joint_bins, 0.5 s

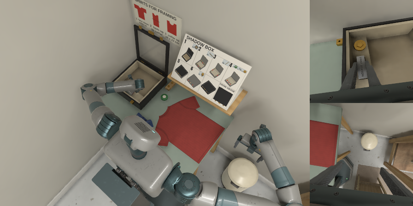R joints 79 69 -77 123 -92 95 -127, 480 -376 279, 0 0 -100, 1 -100 0, 128. L joints 28 64 -52 108 34 -101 128, 466 583 71, 0 58 -82, 100 -1 -1, 27. Torso joints 824. Base. Camera -76 -301 1565, 33 37 -87, 63 -77 -9

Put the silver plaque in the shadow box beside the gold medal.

128 128 128 128 128 128 128 255 127 127 128 126 127 129 128 0 128 128 128 128
